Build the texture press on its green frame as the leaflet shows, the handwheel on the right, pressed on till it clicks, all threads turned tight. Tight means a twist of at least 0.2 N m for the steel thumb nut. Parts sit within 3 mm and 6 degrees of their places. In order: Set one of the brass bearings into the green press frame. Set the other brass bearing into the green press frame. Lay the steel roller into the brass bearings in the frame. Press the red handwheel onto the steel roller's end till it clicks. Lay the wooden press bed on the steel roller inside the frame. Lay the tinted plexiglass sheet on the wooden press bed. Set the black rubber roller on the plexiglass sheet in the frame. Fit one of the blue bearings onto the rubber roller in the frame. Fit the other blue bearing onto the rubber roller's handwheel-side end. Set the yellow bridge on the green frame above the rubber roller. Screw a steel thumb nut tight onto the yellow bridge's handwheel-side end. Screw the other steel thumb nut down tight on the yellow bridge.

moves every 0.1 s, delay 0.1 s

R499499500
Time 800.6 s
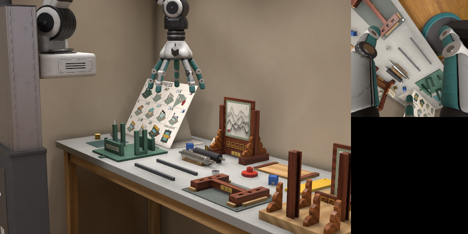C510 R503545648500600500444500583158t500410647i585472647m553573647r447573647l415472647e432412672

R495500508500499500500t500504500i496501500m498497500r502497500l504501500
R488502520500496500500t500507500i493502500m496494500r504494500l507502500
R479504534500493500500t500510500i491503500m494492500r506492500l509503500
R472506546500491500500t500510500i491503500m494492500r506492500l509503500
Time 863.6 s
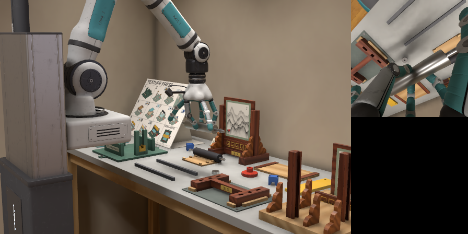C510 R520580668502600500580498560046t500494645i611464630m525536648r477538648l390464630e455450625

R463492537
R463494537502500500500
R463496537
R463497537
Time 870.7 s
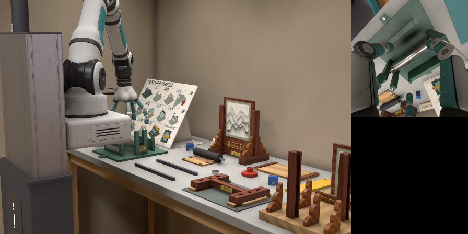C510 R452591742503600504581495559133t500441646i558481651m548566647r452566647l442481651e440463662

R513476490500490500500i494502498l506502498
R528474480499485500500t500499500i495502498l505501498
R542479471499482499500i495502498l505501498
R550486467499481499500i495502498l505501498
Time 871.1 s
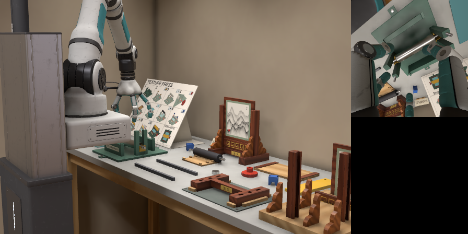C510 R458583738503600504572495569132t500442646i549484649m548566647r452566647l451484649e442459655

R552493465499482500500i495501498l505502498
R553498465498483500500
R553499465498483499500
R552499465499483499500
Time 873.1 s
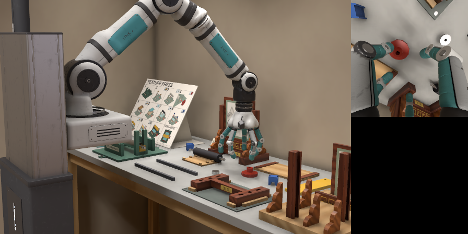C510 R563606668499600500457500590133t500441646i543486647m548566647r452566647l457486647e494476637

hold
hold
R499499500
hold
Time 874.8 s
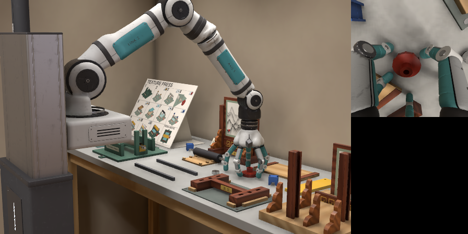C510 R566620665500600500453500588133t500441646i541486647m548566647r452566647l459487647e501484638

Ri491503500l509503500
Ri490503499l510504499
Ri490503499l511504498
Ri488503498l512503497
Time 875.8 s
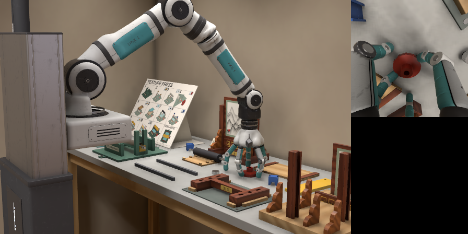C510 R566620665500600500453500588133t500441646i533491649m548566647r452566647l467491649e501484638

R499484499
R499479499
R499478499
R500480499
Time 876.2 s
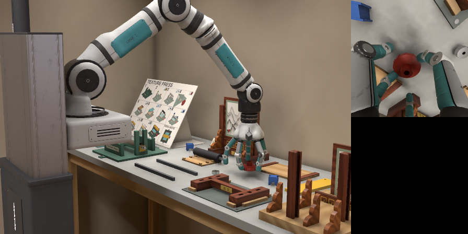C510 R566613665500600500453500588133t500441646i533491649m548566647r452566647l467491649e499481637

R500487499
hold
hold
hold
R488496507501500501500
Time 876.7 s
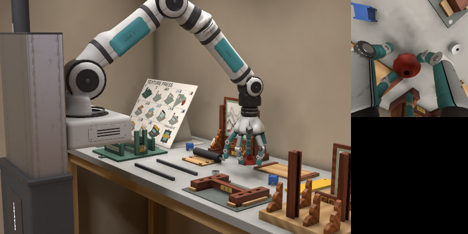C510 R566609665500600500453500588133t500441646i533491649m548566647r452566647l467491649e496478636

R475492515502499501500
R462487523503498501500
R454486528503498502500
R451485531503498503500
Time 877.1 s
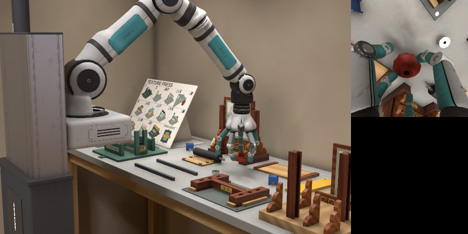C510 R557606671499600502452497588133t500441646i533491649m548566647r452566647l467491649e491473638

R450485531504498504500
R450484531504498504500
R450484531504498503500
R451484531504497503500
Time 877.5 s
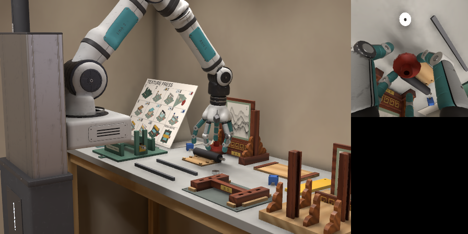C510 R536600686495600507450491586133t500441646i533491649m548566647r452566647l467491649e480465641

R450485531504497503500
R450485531504498503500
R450484531505498504500
R451484530505498504500
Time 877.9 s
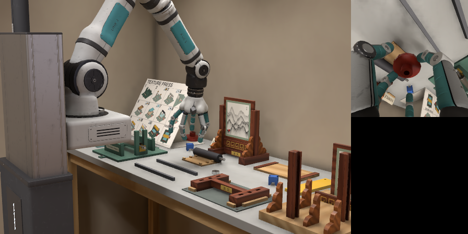C510 R514594700491599512447485584133t500441646i533491649m548566647r452566647l467491649e468460642

R451484530504498503500
R451484531504498503500
R450485531505497503500
R451485531505497503500
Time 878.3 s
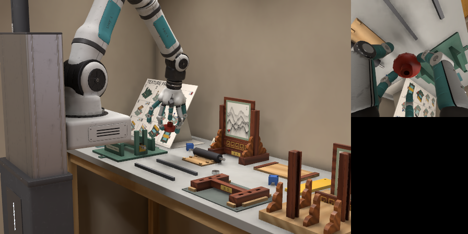C510 R493588714487598518446478581133t500441646i533491649m548566647r452566647l467491649e458456643

R451486531505498503500
R451490532505498503500
R453496530505497503500
R467509520504498503500
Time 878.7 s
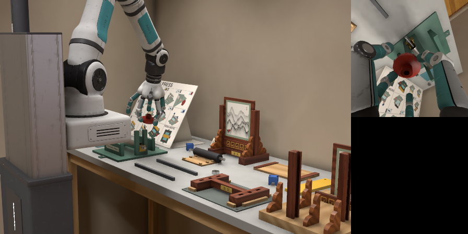C510 R472583728483596524444471577133t500441646i533491649m548566647r452566647l467491649e450455644

R483520510503499502500
R494520503
R499514500
R500510499
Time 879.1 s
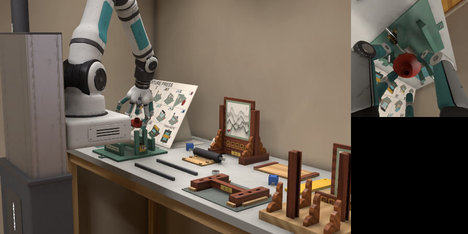C510 R462589735480594527443467575133t500441646i533491649m548566647r452566647l467491649e449457650

R500509499
R499509499
R500509499
R501509498
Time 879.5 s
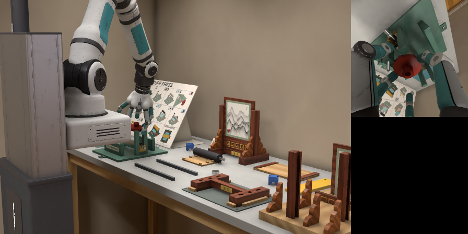C510 R462593735480594527443466575133t500441646i533492649m548566647r452566647l467492649e450459653

R502508496
R503508494
R504507493
R505507492
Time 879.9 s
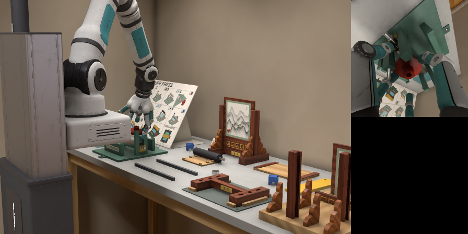C510 R462597735479594527443466575133t500441646i533494649m548566647r452566647l467495649e451461655

R505505492
R504503494
R501501496
R498496501i494500498
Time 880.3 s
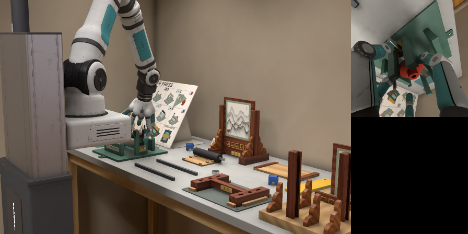C510 R464600732479594527443466575133t500441646i527493648m548566647r452566647l473493647e453461656

R495489504l505500499
R496476503i494501498l506501498
R499464500i496501499
R504458493499500499500
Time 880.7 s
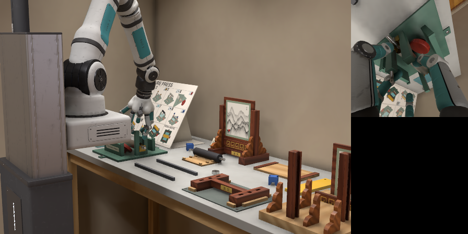C510 R463595733480594527443466575133t500441646i521493646m548566647r452566647l479493646e451460654

R510459486497500498500
R518473475494500496500
R525491467492500494500
R524513469491500493500
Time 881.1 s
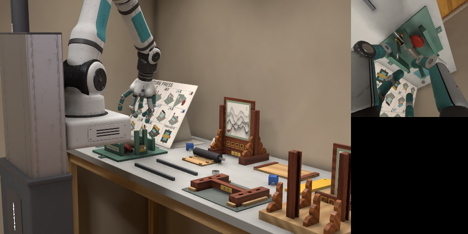C510 R467580728483596523442471576133t500441646i519494645m548566647r452566647l481494645e448453642

R518530477491500493500
R510543487493500495500
R503545494496500496500
R500528498498500498500
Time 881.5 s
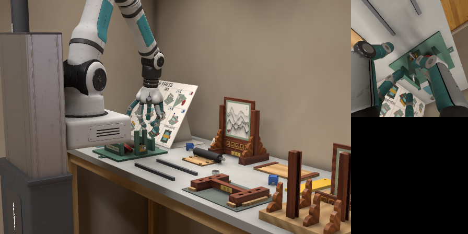C510 R475591718491599511440486579133t500441646i519494645m548566647r452566647l481494645e451456646

R499509498
hold
hold
R500516499499500499500
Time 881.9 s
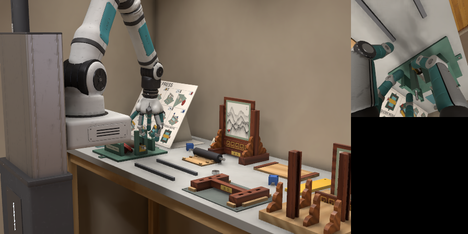C510 R475599717493599509440488579133t500441646i519494645m548566647r452566647l481494645e453459651

R500532500498500498500
R500533500
R500522499
R500510498
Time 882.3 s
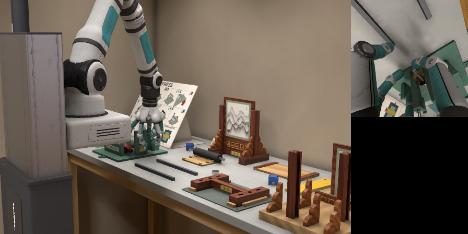C510 R475609717494600507440491579133t500441646i519494645m548566647r452566647l481494645e455464658

hold
R499499499
hold
R500497499
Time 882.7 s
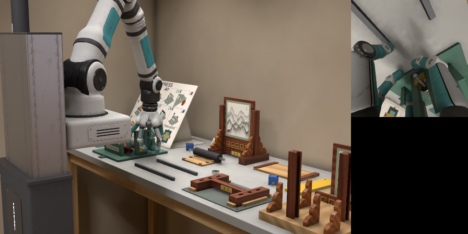C510 R475612717495600507440491579133t500441646i519494645m548566647r452566647l481494645e456465660

R500485499
R500471499500499500500
R499460499500497499500
R497455500499494499500
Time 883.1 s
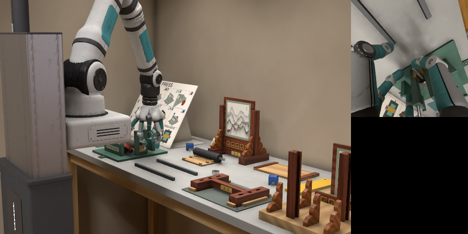C510 R475604717495600507439491578133t500441646i519494645m548566647r452566647l481494645e454462656

R489451506499482498500
R478451513499470497500
R465460521499464497500
R456474527499462497500
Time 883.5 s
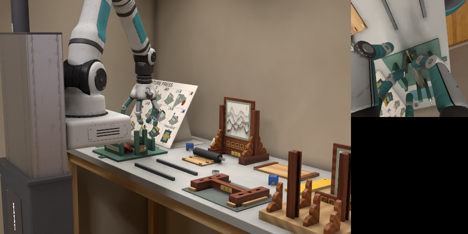C510 R469584721497600505417495555133t500441646i519494645m548566647r452566647l481494645e447455646

R454496528498461497500
R458514525498461497500
R473525516498468499500
R489525506499478500500
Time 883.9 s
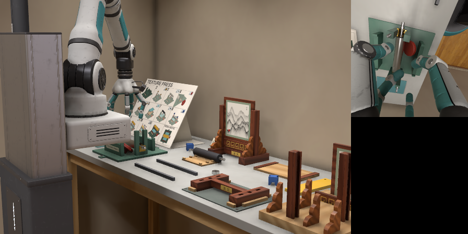C510 R450586734500600500400500497133t500441646i519494645m548566647r452566647l481494645e440459655

R498515500500489500500
hold
hold
hold
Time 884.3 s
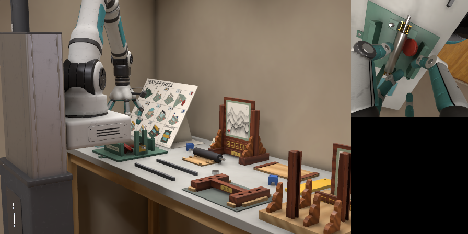C510 R449590734500600499401500486133t500441646i519494645m548566647r452566647l481494645e440460658

Rt500488500i509497501m502503500r498504500l490497502
Rt500491501i507498499m509512494r490513493l492498500
Rt500492501i507498499m509512494r490513493l492498500
Rt500495501i509497500m508511494r490513492l491497500
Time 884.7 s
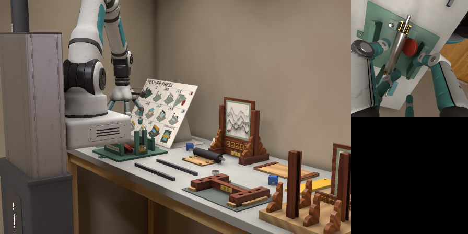C510 R449590734500600500401500487150t500432647i524492645m553573644r446574644l475492645e440460658

Rt500494501i511497502r491513492l490496501
Rt500494501i511496502m503504498r493511493l489496501
Rt500493500i510497501m503503499r494509494l489496501
Rt500492500m502503499r495507495
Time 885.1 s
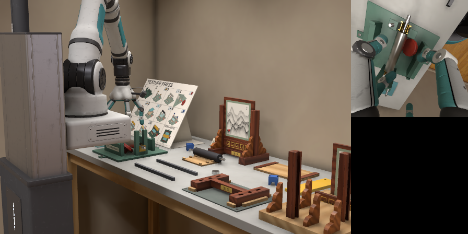C510 R449590734500600500401500487158t500424648i536488646m559581640r436589635l463488646e440460657

Rt500492499m502503498r496505495
Rt500492499m502503499
Rt500492498
Rt500493498
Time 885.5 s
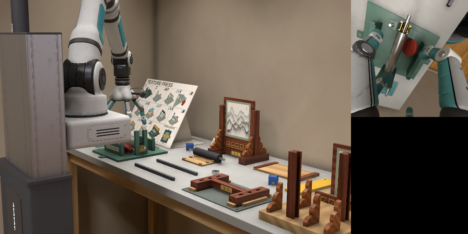C510 R449590734500600500401500487158t500412647i541487646m563586638r432594630l457486647e440460658

R499500498501499499500t500493498
R494506494502494496500
R488512489502488492500t500498499
R484515487503485488500
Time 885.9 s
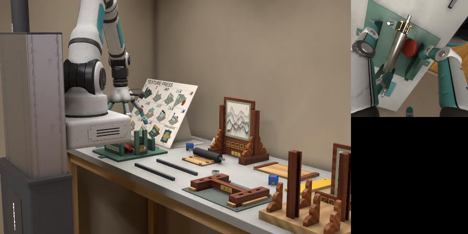C510 R448592733504600501402504481158t500406645i541487646m563586638r432594630l457486647e439460657

R485517487503484487500
R490517490502484488500
R496517494501486489500
R501515498500488490500
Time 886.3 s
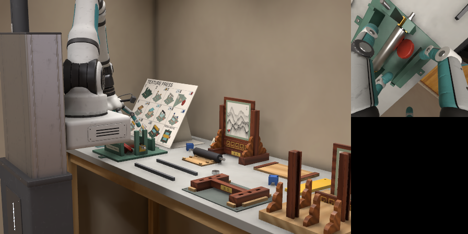C510 R443599729521597507411522459158t500406645i541487646m563586638r432594630l457486647e433460658

R504513500500490492500
R503507499500494495500
R501502499
hold
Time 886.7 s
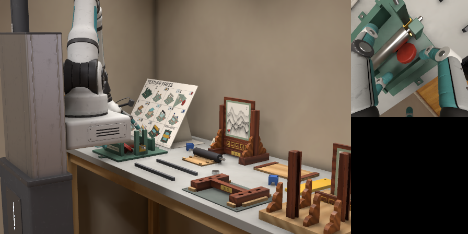C510 R444604729530595510420531449158t500406645i541487646m563586638r432594630l457486647e430463661

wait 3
R501499498
hold
R501499499
hold
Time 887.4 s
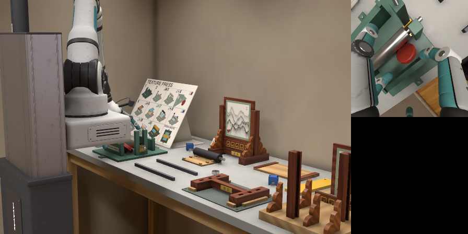C510 R444604729530595510420531449158t500406645i541487646m563586638r432594630l457486647e430463661

hold
hold
R504508500
R508517502499500500500
R510522503
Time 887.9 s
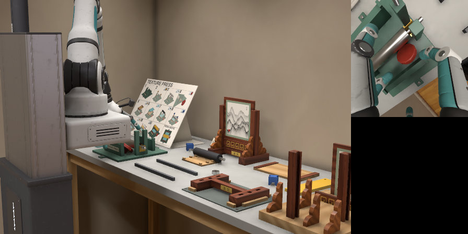C510 R446606729530595510419530449158t500406645i541487646m563586638r432594630l457486647e431465664

R510520503
R508515502
R506510501
R503505500500500500500
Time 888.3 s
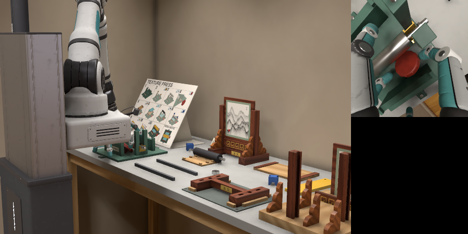C510 R449614731530595509419530449158t500406645i541487646m563586638r432594630l457486647e432470670

hold
hold
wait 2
Ri492503501l510503500
Ri493502502l507503502
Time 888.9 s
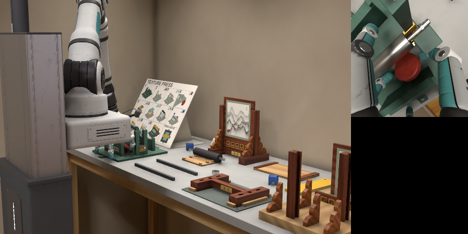C510 R450615731530595509419530449158t500406645i541487646m563586638r432594630l457486647e433470670

Ri492502501l507503501
Ri490503499l509503500
Ri490503499l510503499
Ri489504498l511503499
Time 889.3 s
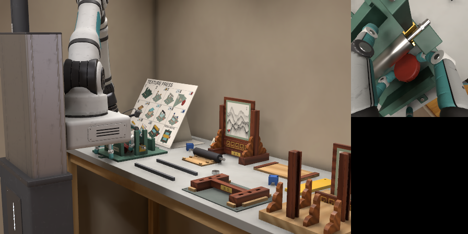C510 R450615731530595509419530449158t500406645i533489648m563586638r432594630l465489648e433470670

Ri488503497l512503498
Rl512502497
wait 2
R498498499
R497495499499500501500
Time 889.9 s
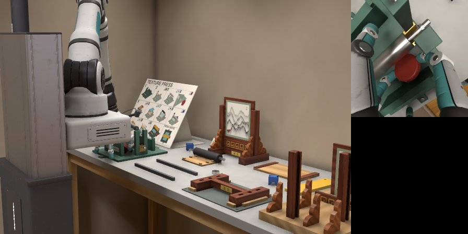C510 R450615731530595509419530449158t500406645i533490649m563586638r432594630l466490650e433470670

R498492501496500506500
R498489503492500510500
R498488504492500511500
R496488505493500509500
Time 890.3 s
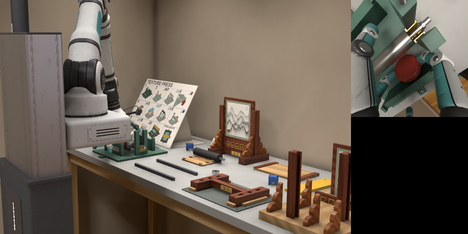C510 R448612732520598501417518447158t500406645i533491649m563586638r432594630l466490650e434469669

R496487505494500508500
R496486504494500508500
R497484502495500507500
R497483501497500504500
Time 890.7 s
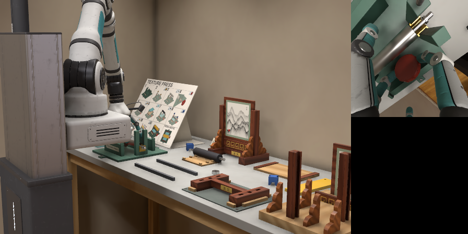C510 R446607734508599492416503446158t500406645i533491649m563586638r432594630l466490650e437469670

R497481500499500502500
R497481499499500501500
R499487499
hold
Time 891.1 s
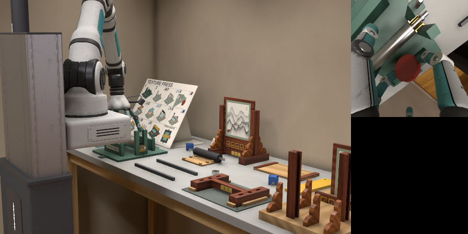C510 R445599734505599490416499446158t500406645i533491649m563586638r432594630l466490650e437467667

hold
Rt500506502m497496503r503496504
Rt500513504m493490507r507490509
Rm493491506r509488510
Rt500510502m495493504r509487509
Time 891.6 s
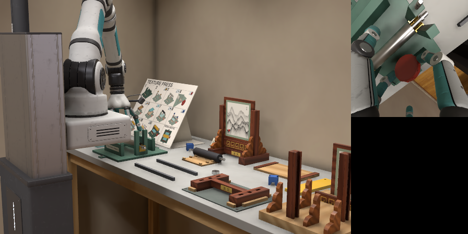C510 R445599734505599490416499446158t500412647i533491649m560582641r434590634l466490650e437467666

Rt500508501m497496502r509487508
Rt500508500m497496501r508489506
Rt500508500m497496501r507491504
Rt500509499m497496501r505494502
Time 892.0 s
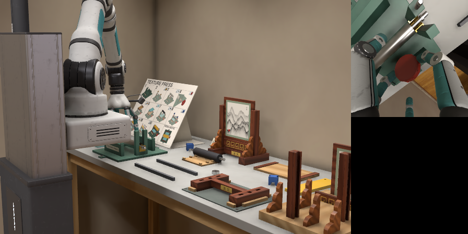C510 R445599734505599490416499446158t500425649i533491649m554575645r446575644l466490650e437467666

hold
hold
hold
hold
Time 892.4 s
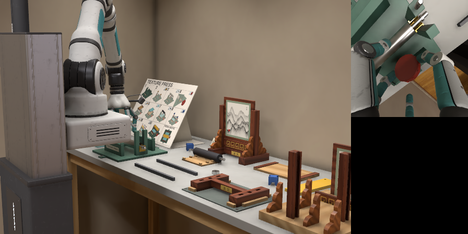C510 R445599734505599490416499446144t500434648i533491649m552571646r450569646l466490650e437467666

R502490499500510498500
R505480500501522497500
R508471501501533495500
R510466500501540493500
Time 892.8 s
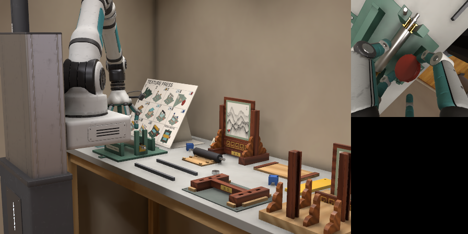C510 R447594735506599489406502466143t500434648i533491649m551571646r450569646l466490650e438465665

R512465500501543492500
R514469501502544492500
R518488502502545491500
R521509503503545491500
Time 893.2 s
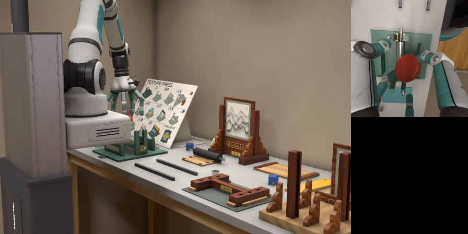C510 R453581735510599487405513529143t500434648i533491649m551571646r450569646l466490650e438462660

R519523503503542491500
R516526501503536492500
R509527499502522495500
R504526497
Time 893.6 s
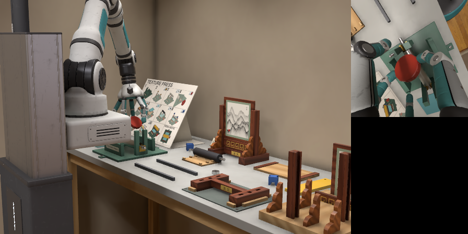C510 R460590737513598483438521576143t500434648i533491649m551571646r450569646l466490650e441466666

R501521496
R502515496
R503507495
R503502494
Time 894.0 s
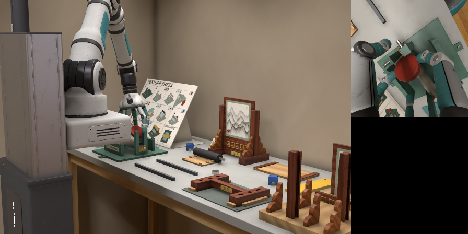C510 R461599736513598483440521577143t500434648i533491649m551571646r450569646l466490650e442470670

R503499494
R503499495
R503499495
hold
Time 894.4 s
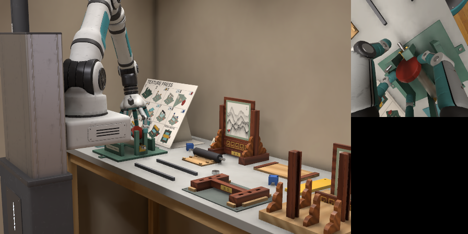C510 R463599734513598484440521577143t500434648i533493649m551571646r450569646l466493649e443470669

hold
hold
hold
R499498500
R497495502
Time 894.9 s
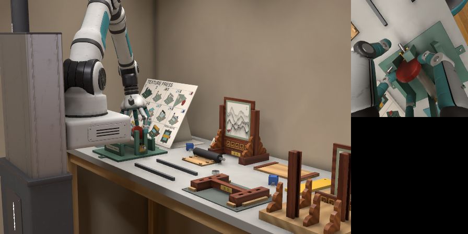C510 R463599734513598484440521577143t500434648i533493649m551571646r450569646l466493649e443469669

R496492503
R497493502
R499496500500501500500
hold
